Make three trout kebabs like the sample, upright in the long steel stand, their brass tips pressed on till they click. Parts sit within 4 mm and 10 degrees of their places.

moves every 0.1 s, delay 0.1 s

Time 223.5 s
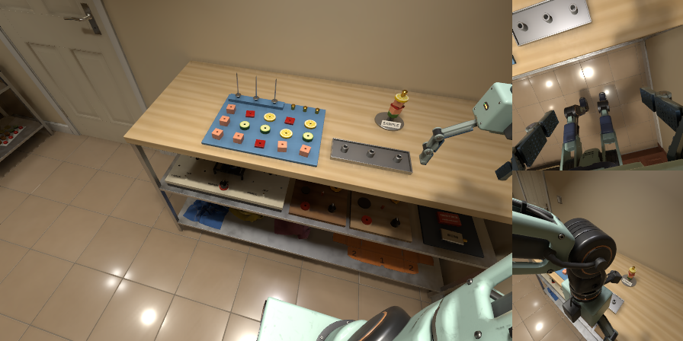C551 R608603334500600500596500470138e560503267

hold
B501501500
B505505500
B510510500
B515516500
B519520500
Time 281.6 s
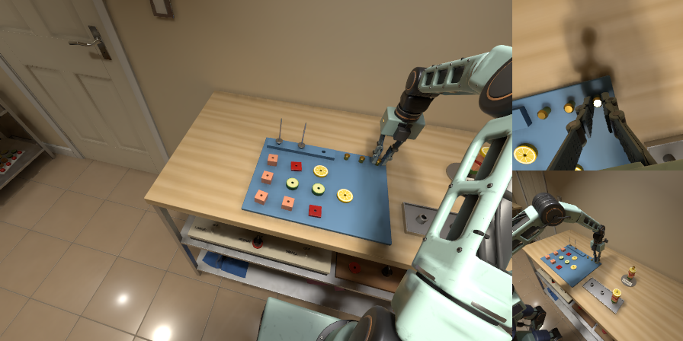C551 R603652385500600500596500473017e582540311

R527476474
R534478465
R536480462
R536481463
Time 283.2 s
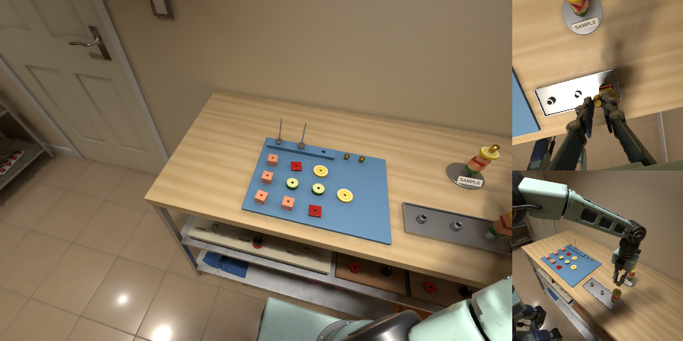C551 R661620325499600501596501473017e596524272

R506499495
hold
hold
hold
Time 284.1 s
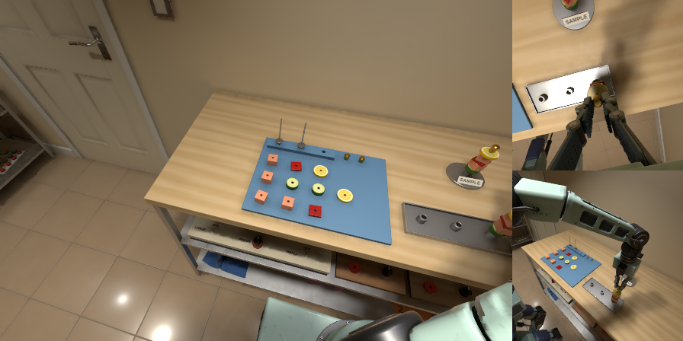C551 R661622322500600500596500473017e596523270

R500509500
R500509500
R500508500
R500508500e504503498
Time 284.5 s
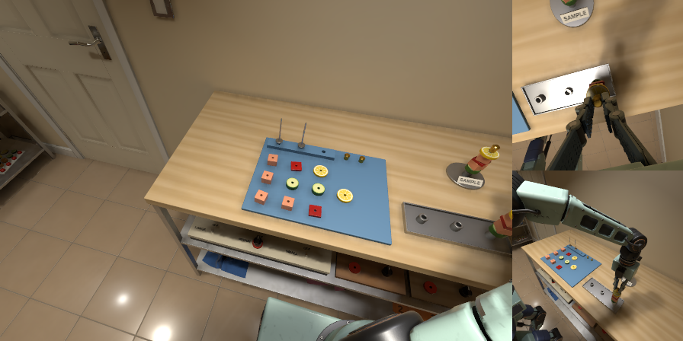C551 R661626321500600500596500473017e597524271

R500508500
R500511500
R500513500
R499514499
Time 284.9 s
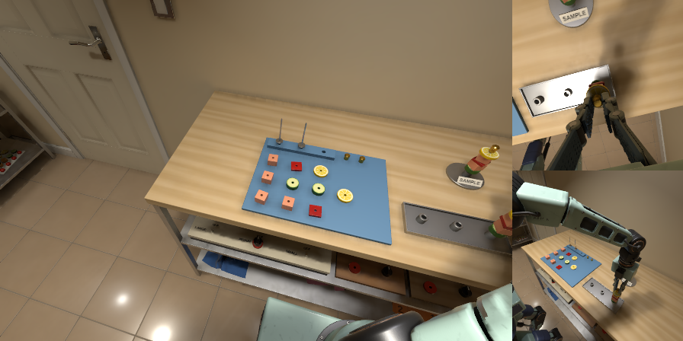C551 R662627322501600501596500473017e598525271

hold
hold
hold
R500504500
R500500500
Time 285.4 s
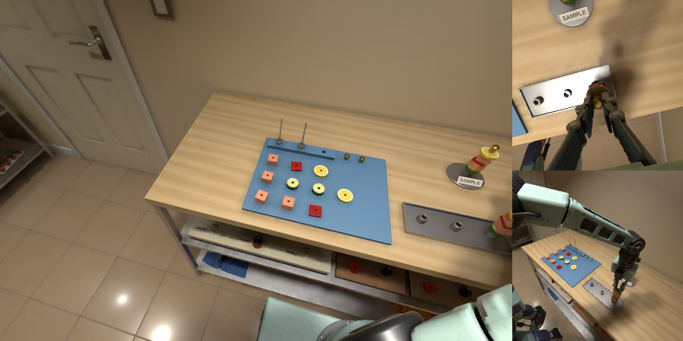C551 R662628322500600501596500473017e598525270

R500499500
hold
hold
R500500500500500500510
R500500500500500500508
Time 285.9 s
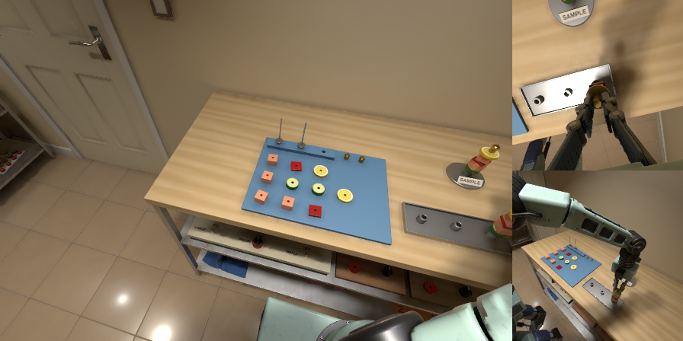C551 R661627321500600500596500473017e598525270

hold
hold
R500498500
R500490500
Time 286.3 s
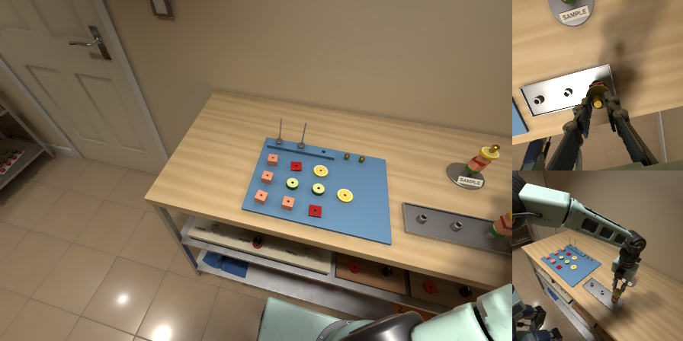C551 R661627321500600500596500473025e598525270

R500482500
R500486500
hold
R500500500
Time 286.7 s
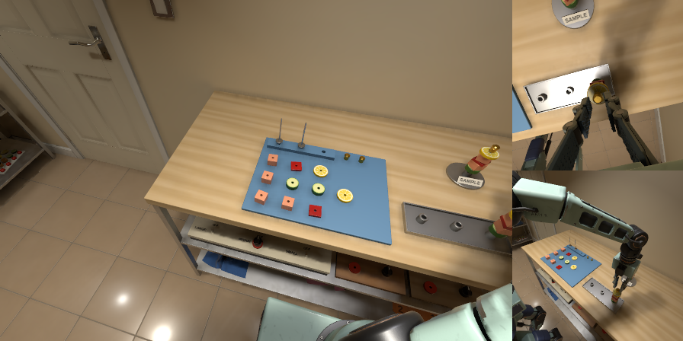C551 R661622321500600500596500473025e596523270

R500500500
R500500500500500500475
hold
hold
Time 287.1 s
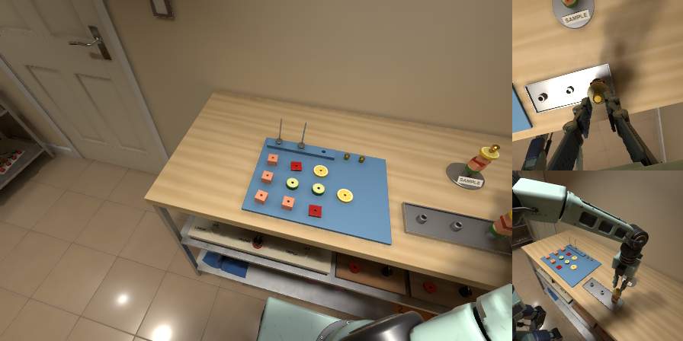C551 R661622321500600500596500473019e596524270

hold
hold
hold
hold
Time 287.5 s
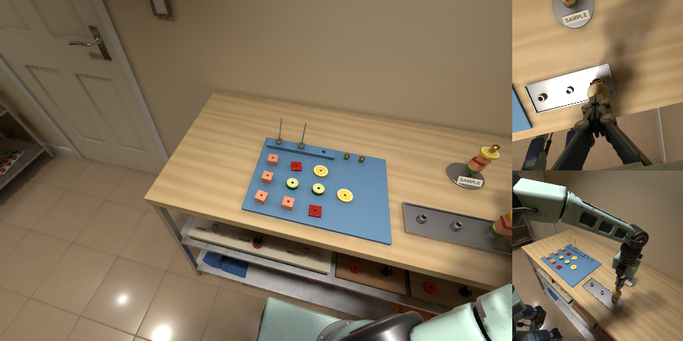C551 R661622321500600500596500473000e596524270

R500504500
R500509500
R500512500
R500511500
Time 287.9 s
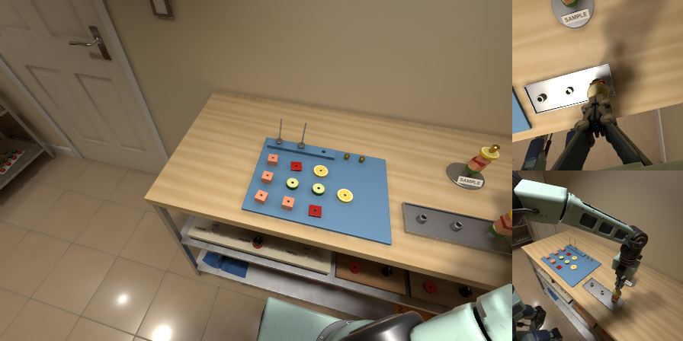C551 R661624322500600500596500473000e597524270

R499515499
R500518499
R499519499
R499516499
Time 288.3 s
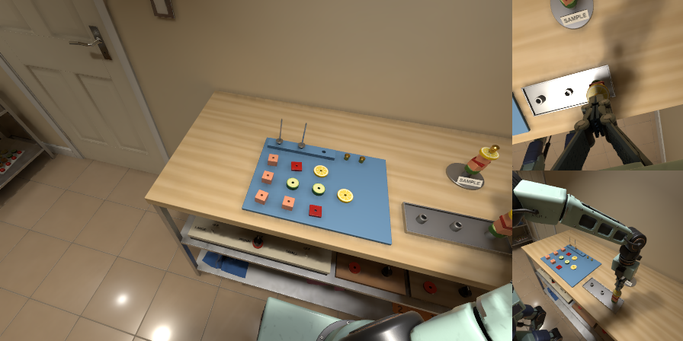C551 R662625322501600501596499473000e598524271

R499505499
R499494499
R500491499
hold
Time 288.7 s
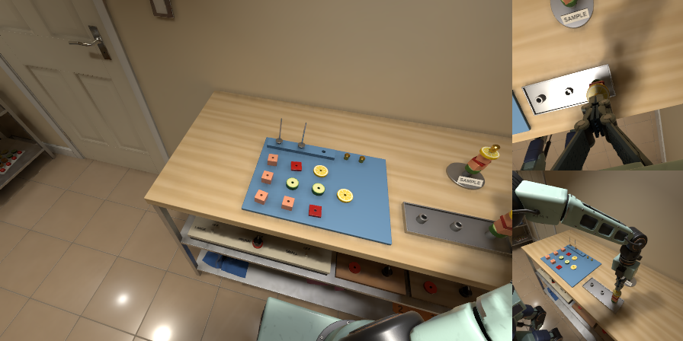C551 R661623321500600500596500473000e596523270

hold
hold
R500500500500500500527
hold
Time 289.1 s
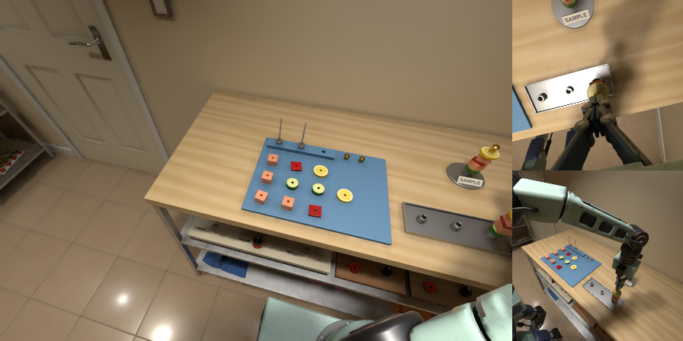C551 R661622321500600500596500473000e596523270

hold
hold
hold
hold
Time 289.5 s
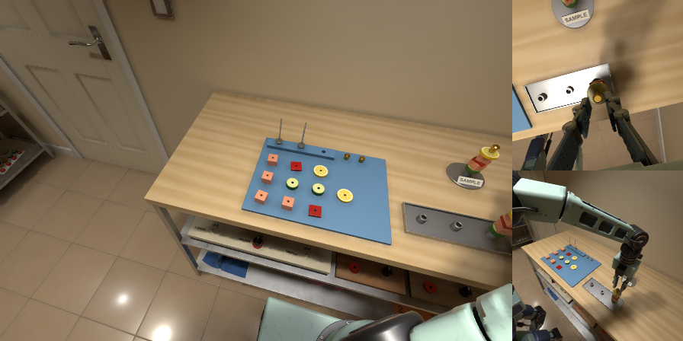C551 R661622321500600500596500473027e596523270

R500502500
R500510500
R500517500
R500514500
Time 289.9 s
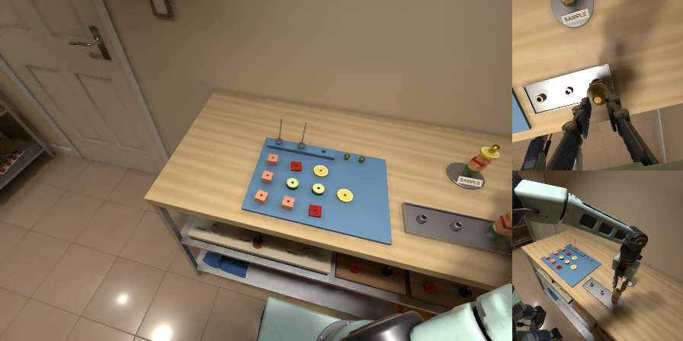C551 R661626321500600500596500473027e597525270

hold
hold
hold
R500500500500500500473
hold
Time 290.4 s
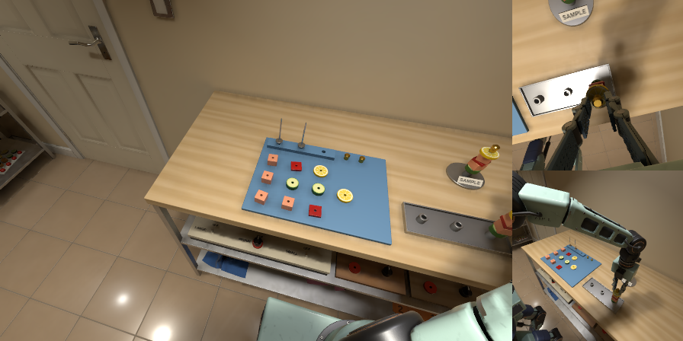C551 R661627321500600500596500473027e598525270

hold
hold
hold
hold
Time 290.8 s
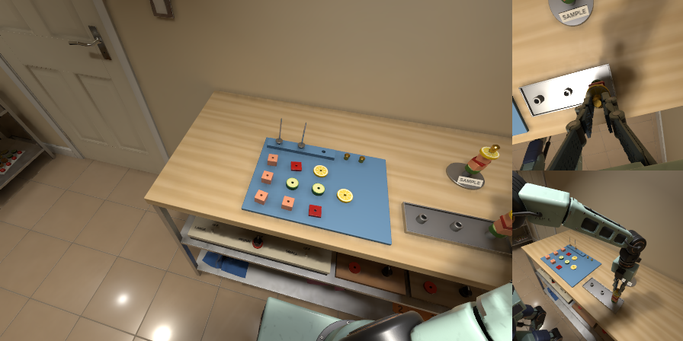C551 R661627321500600500596500473017e598525270

hold
R500498501
R500496501
hold
R500498500
